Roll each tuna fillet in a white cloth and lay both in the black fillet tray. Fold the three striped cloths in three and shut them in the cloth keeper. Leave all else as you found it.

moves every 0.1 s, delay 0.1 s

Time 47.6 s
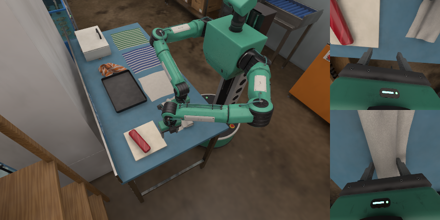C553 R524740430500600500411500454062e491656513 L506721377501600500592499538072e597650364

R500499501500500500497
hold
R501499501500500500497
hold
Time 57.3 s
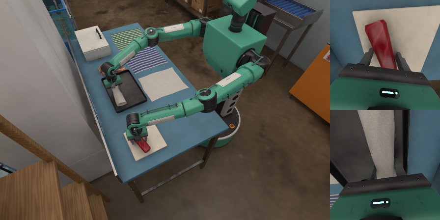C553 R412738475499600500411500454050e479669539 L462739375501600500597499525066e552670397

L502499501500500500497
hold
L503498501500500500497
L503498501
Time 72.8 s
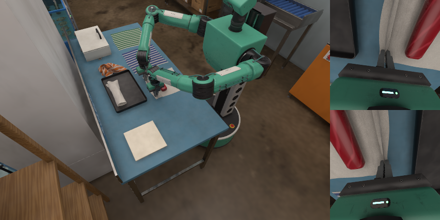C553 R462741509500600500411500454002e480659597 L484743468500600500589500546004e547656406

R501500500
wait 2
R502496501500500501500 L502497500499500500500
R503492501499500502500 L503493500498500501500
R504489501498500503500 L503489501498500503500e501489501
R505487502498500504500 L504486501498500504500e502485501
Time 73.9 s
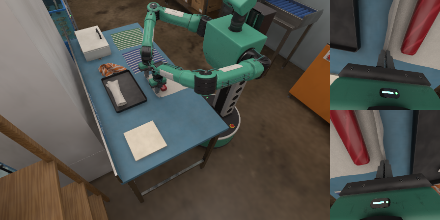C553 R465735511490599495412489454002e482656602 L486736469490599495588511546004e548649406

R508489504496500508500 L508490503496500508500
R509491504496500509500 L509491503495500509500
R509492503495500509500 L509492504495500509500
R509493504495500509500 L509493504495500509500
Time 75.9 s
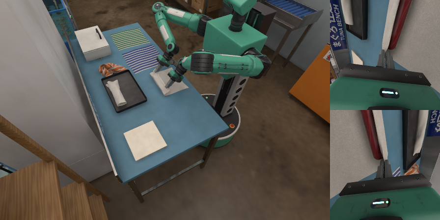C553 R481731519438572468436430467002e491664622 L503733478438572468564569533004e544634423

Re500504500
hold
hold
hold
R501499500500500500511 L501499500500499500509
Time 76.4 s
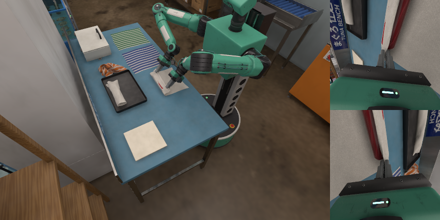C553 R482732519437571468437429467002e492666622 L503733478438571468563570533004e544634425

R501498500500500500524 L501499500500499500522
R501498500500500499500 L501498500
R502498500501500498503 L502498500501501499505
R503497500502500497500 L503497500502501497500
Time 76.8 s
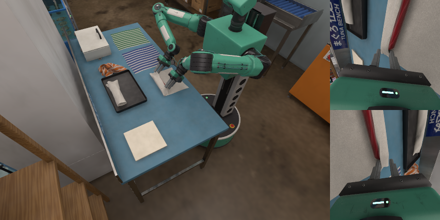C553 R482732520438571467437430468026e492665623 L503733478438571467563570533026e544634425

R504497501503500496504 L504497501503500495503
R506497502504500493500 L505497502504500492500
R507497503505500490503 L507497503505500490504e506496488
R508497504506500488500 L509497505507500489500e506497488
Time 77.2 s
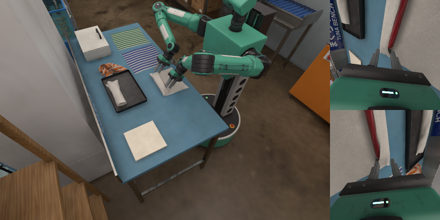C553 R483731520443577470432436465033e492663623 L505732478444577470569564535033e545634421

R510498505507500488504 L510497505507500488503
R511498505507500488500 L510498505507500488500
R511498504507500488500 L510499504507500488500
R510499504507500488500e498490495 L511500504506500488500
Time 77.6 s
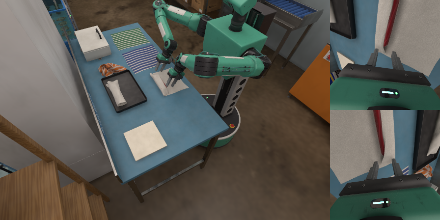C553 R487730522458588478422453460040e492659622 L508731481458588478578547541040e548633416

R510500504506500489500e498491495 L511500504506500488500
R512500504506500488500 L512500505507500488500
R513500505507500487503 L513499505507500488503
R514500505507500488500 L514500504507500488500
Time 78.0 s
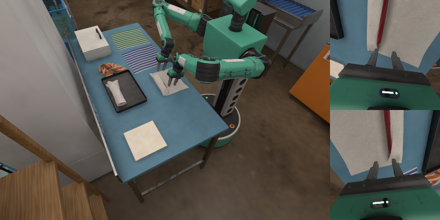C553 R491730524475596486415471456040e491656620 L513732483476596487585528545040e549636411

R514500505507500488500 L514499504507500488500
R514500505506500489500 L514500504506500489500
R513499505505500491500 L514500505505500491500e501508495
R513499505504500494500 L513500505503500494500
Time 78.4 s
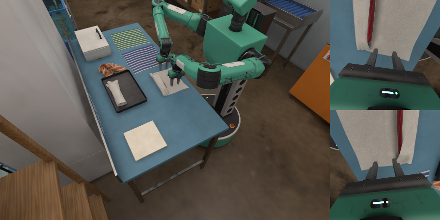C553 R497731526493600496411492454043e490655618 L518732485493600496588508546043e550641406

R513499505503500496500 L512499505502500496500
R513501506 L513501505
R513503506e501500503 L513503506
R514506507e501502503 L514506507
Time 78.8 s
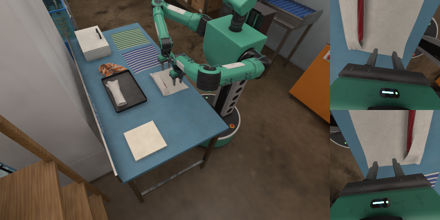C553 R502731528500600500411500454043e490655618 L523732487500600500588500547043e550642405

R515508507500500500500e501504503 L515509507
R515510507e501504503 L514510506
R513509506e501505502 L513509506
R510506504 L510507505
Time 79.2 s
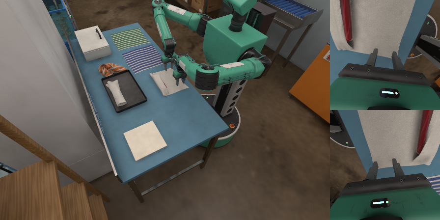C553 R508735531500600500411500454043e491656619 L529736490500600500589500546043e549643407

R507504503 L507505503
R504502501 L504502501
hold
hold
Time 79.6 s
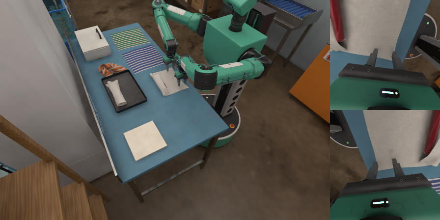C553 R511737533500600500411500454043e491658620 L532738491500600500589500546043e548645408

hold
R501501500 L501501500
R501503500 L501503500
R501505500 L502505500
R501506499 L502506500
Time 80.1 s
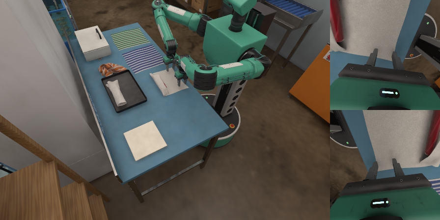C553 R511738533500600500411500454043e491658620 L532739491500600500589500546043e548645409

R501506499 L502506500
R500506499 L501506500
R500504500 L501505500
R501502500 L502503500
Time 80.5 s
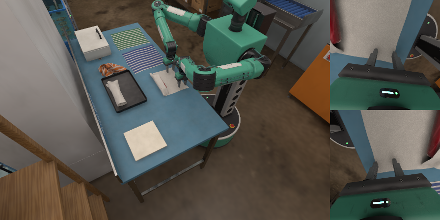C553 R510741533500600500411500454043e490659619 L532742491500600500589500546043e547647409

L502501500
R501500499
hold
hold
R501500499500500500496 L500501499500500500496
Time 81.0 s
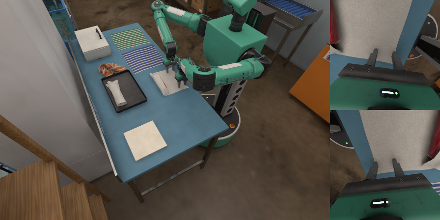C553 R510742533500600500411500454043e490660619 L532743491500600500589500546042e547647409

R500501499500500500490 L500501499500500500490
R499501499 L499501498500500500496
R499501499500500500497 L499501498500500500497
R499501499 L499501498
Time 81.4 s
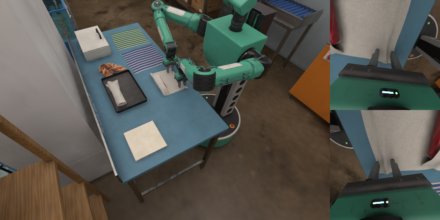C553 R510742532500600500411500454030e490660619 L532743491500600500589500547032e547648409

R499501499500500500495 L499501499500500500496
R498501498 L499501499
R498501498500500500496 L499501499500500500495
L499501498
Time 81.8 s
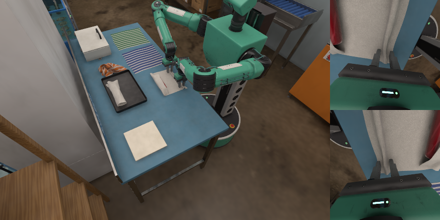C553 R509742532500600500411500454021e490660619 L531743491500600500588500547021e547648409

R499501499500500500495 L499501498500500500496
R498501499 L499501498
R498501499500500500496 L499501498500500500495
R499501499 L499501498
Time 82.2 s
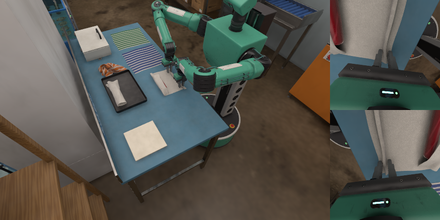C553 R508742531500600500411500454013e490660618 L530743490500600500589500546012e547648408

R499501499500500501496 L499501498500500500497
R499501498 L499501498
R499501498500500500497 L499501498500500500497
R499501499 L498501498
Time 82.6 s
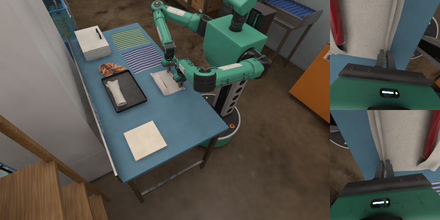C553 R507742531500600500411500454003e489660618 L529743490501600500589500546007e547648408

R498501499 L498501498
R498501499 L499501498
R499501499 L499501498
R499501499
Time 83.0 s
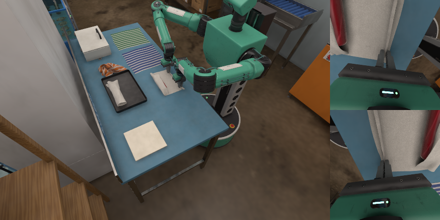C553 R506742531500600500411500454002e489660618 L528743490501600500589499546007e547648408

hold
R500501500
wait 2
R500495500501500500500 L499496498
R499489499501500499500 L498490498501500499500e503493498
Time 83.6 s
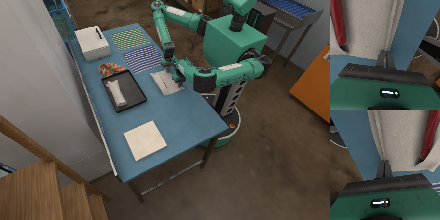C553 R506742531500600500411500454002e489660618 L528743489501600500589499546007e547648408

R498484498501500498500 L497484498e504492497
R497481499501500498500 L497481497501500498500e505494494
R496481498502500498500 L496481496502500497500e506495492
R495481497502500497500 L494481496502500497500
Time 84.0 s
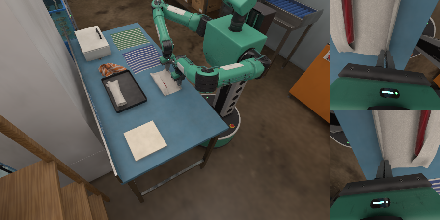C553 R505735530503600501411503454002e490657618 L526736488503600502588496546006e549645406

R493482496502500496500 L493482495502500496500
R492482495502500496500e498490493 L492482495502501496500
R491483494503500496500e497488492 L492483495502501496500
R490485494503500496500 L491485494502500495500
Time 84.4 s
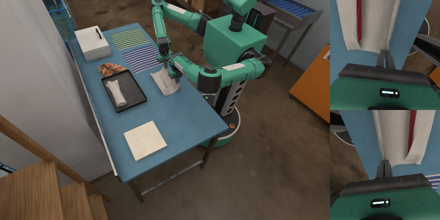C553 R501727528509600504412510454002e489653617 L522728487509599505588490546006e551644403

R490486494503500495500 L490486494503500495500
R488486494503500494500 L489486494504500494500
R488488493504500493500 L489488493504500494500
R487490493504500493500 L487490492504500493500
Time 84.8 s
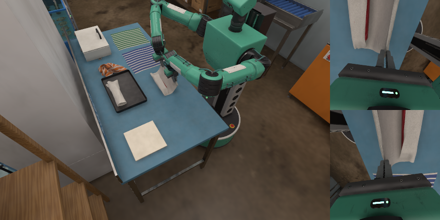C553 R496721526517598508413519455002e488650613 L517723484518598509587480545006e552645401

R487492492504500494500 L486491491504500493500e497507501
R486494492504500493500 L486494491503500493500e496508502
R486497492504500493500 L487497492503500493500e495511503
R485500492504500493500 L486501492504500493500e495514503
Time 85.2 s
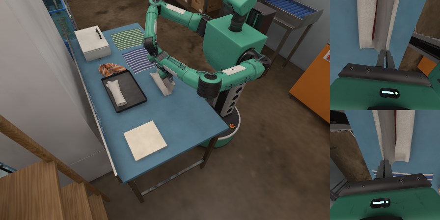C553 R489718522528595514416531456002e485649607 L511720481528595514584468544006e552648401

R485502492505500493500 L485502491504500493500e494514505
R485503492505500493500 L486503491504500493500e493516506
R486504492504500493500 L487504492504500493500e493515507
R488505493504500493500 L487505492504500493500
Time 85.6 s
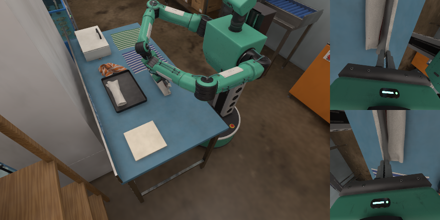C553 R482720519539590520420543458002e482650598 L504721477539590520580456542006e549654402

R489505494504500494500 L489506493504500493500
R489506494504500494500 L490507494504500493500
R491507494503500494500 L491508494503500494500
R492509495503500494500 L492509494503500494500
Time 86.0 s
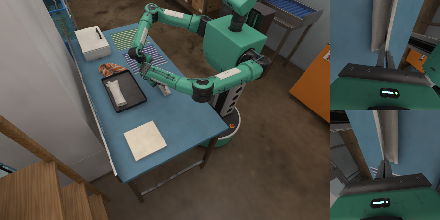C553 R477723516548584525425554461002e479653590 L498724475548584525574446539006e547661406

R492509496503500495500 L493509495503500495500
R493509496503500495500 L493509496503500495500
R494509496503500495500 L494510496502500495500
R495510497503500496500 L495511496502500496500
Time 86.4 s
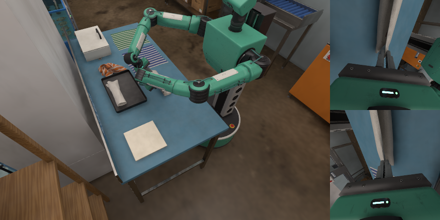C553 R473727514555579528430562464002e477657583 L495728473555578529569438536006e544667410

R495511497503500496500 L496511497502500496500
R496510497502500497500 L496510497502500496500
R497508498501500498500 L497508497
R498504499501500498500 L499505498501500499500e496504508
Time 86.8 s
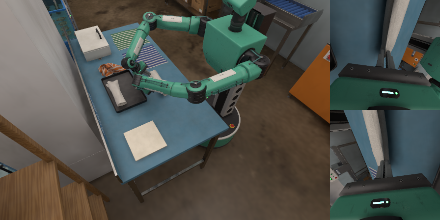C553 R471732513560574530434567466002e476661578 L492733472560574531565432535006e542673414

R500502500
R501500500
hold
hold
R501499500500500500510 L501499499500500500506
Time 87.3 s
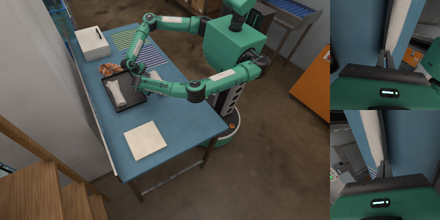C553 R470733513561573531435568466002e475663576 L492734471560573532565432534006e541674415

hold
hold
hold
R501498499500500501512 L501499500500501500512
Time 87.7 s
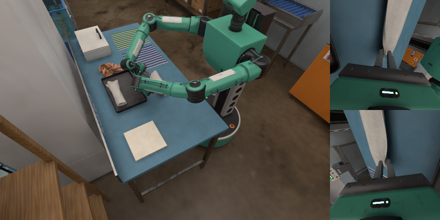C553 R470733513561573531435568466012e475663576 L491734471560573532565432534012e541674415

hold
L501499500500500500500
hold
R500499499500500500504 L500499499500500501504
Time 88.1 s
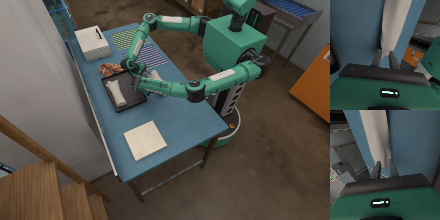C553 R470733513560574531435568466024e475662576 L491734471561573531565432534024e541674416

R497499498499500502500 L498500498499500502500
R495499496498500504504 L496500496498500504504
R492499495497500506500 L493499494497500505500
R491499494496500507504 L491498493496500507503
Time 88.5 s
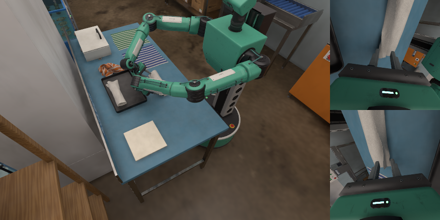C553 R468733512558575530433566465032e475662576 L490735471559575530567434535032e541673416

R490499494496500508500 L490499493496500508500
R491499494496500509504e501492500 L492499494496500509505
R493498495496500509500 L494498494495500509500
R496496496496500508507 L498496493495499509504
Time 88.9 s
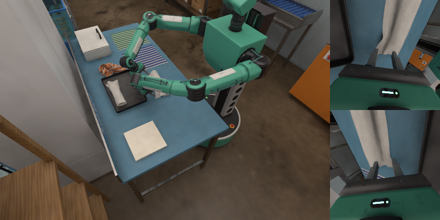C553 R464733510549583525426555462040e476660577 L485734468550583526573444538040e541670415

R501496497496500507500 L502495493496499508500e507486488
R504495497496500507506 L507493489495499509504
R507494497496500507500 L511490485494499509500
R509492496496500507506 L514488480494498509504
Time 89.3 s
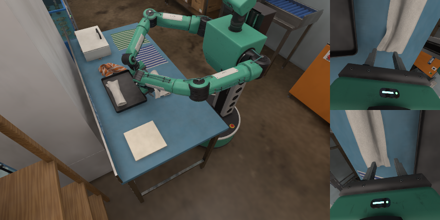C553 R463732508539590520420544459053e476656580 L485733464538590520580457543048e545663409

R511491495496500507500 L517486478495498509500
R512491494496500507506 L519484476495498509504e523479472
R514491493497500507500 L519483475494497509500e525476474
R515490493497500506507 L518484476494497509504
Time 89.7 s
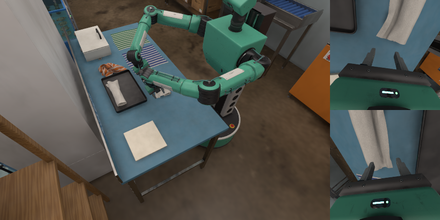C553 R467729506530594515416533457065e478653585 L492727455525596513583472548056e554654396

R515490494496500506500 L518485477495497508500
R515491494496500506506 L517485478495495507500
R515493493497500506500 L517484479495493506500
R515495493497500506507 L517483479496492506503e525485483
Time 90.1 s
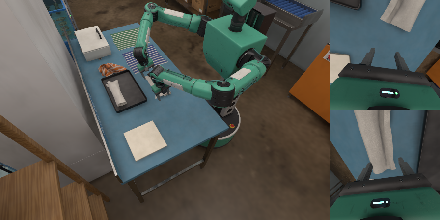C553 R473725504520597510413523455078e479650587 L499721445512599506583487554060e565646386

R514496494497500506500 L518483479497489506500e527483484
R514497495497500505500 L519482478496486506500
R514499495497500505500 L519482479496485507500
R515500494497500505500 L517482479497484507504
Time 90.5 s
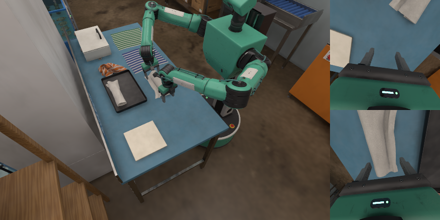C553 R479723501512599506412513455085e479648588 L506714436501600502574498568063e577638378

R516501494497500505500 L517483480497484506500
R515502494498500505504e500494494 L515485482497485505500
R514502495498500504500 L513487485498487505500
R512501496498500503504 L511489488499490504500
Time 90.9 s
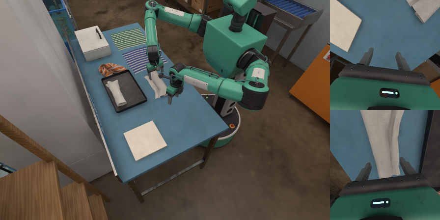C553 R485724498504600502411505454086e479646587 L513707427492600496556508583067e589634372

R509501497498500503500 L508493492499493502500e510494498
R505501499 L504496496499496501503
hold
hold
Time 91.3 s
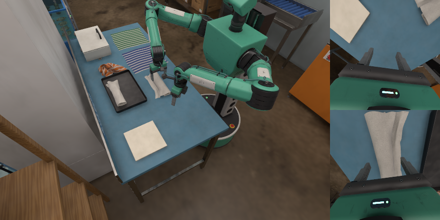C553 R488725496500600500411500454090e479645586 L516704423488599494546511588070e595631371

hold
R501499500
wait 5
R500499501 L501499501
hold
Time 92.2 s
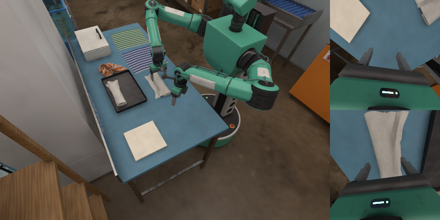C553 R488725496500600500411500454090e479645586 L516704423488599494545511588070e595631371

hold
L501499501
hold
R501500501500500500497
R501504501500500500497
R502508501
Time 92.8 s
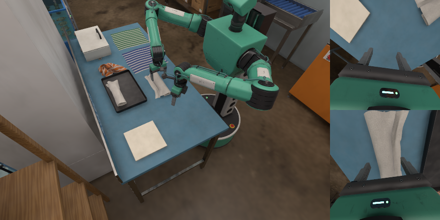C553 R488725497500600500411500454087e479645586 L516704423488599494546511588070e595631371

R502512500
R502515500
R502518501
R502519501500500500496
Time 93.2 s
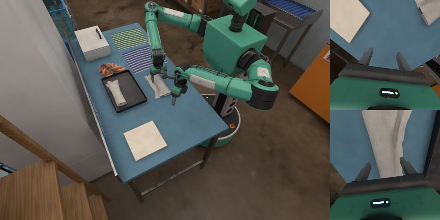C553 R489731497500600500411500454087e479648585 L516704423488599494546511588070e595631371

R502517501
R502515501
R502511500
R502507500
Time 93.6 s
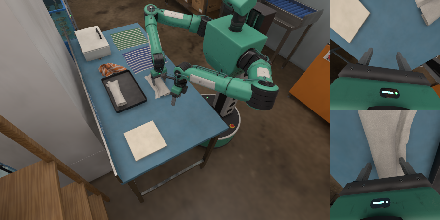C553 R489739497500600500411500454083e478652584 L516704423488599494546511588070e595631371

R501503500
hold
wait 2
R501499501500500500497
R501499501500500500496
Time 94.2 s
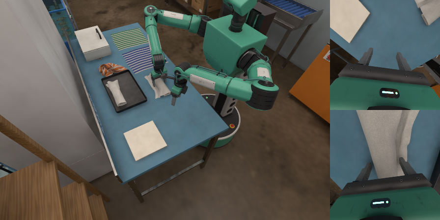C553 R489740497500600500411500454083e477653584 L516704423488599494546511588070e595631371

R501499501500500501497
hold
R501499500500500500497
hold
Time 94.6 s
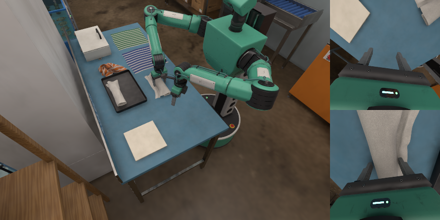C553 R489740497499600500411500454077e477653584 L516704423488599494546511588070e595631371

R500499500500500500497
hold
R501499500500500500497
hold
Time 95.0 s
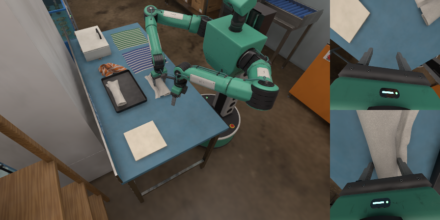C553 R489740497500600500411500454071e477653584 L516704423488599494546511588070e595631371

R501499501500500500497
hold
R501499501500500500497
hold
